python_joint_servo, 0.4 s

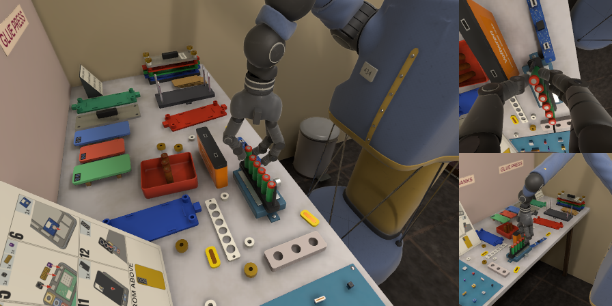R joints 131 11 -113 115 -63 27 36, 622 77 92, 7 -3 -100, -91 40 -8, 23, tips 0 -19 177, 15 14 179, -15 39 178. Torso joints 490. Camera 842 524 530, -26 -70 -66, -93 37 -2
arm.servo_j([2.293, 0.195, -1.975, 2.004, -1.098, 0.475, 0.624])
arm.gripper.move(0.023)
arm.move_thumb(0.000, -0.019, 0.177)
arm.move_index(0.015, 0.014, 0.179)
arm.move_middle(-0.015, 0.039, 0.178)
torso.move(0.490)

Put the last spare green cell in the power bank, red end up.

arm.servo_j([2.292, 0.194, -1.980, 2.005, -1.090, 0.472, 0.627])
arm.gripper.move(0.008)
arm.move_thumb(0.000, -0.016, 0.176)
arm.move_index(0.015, 0.010, 0.177)
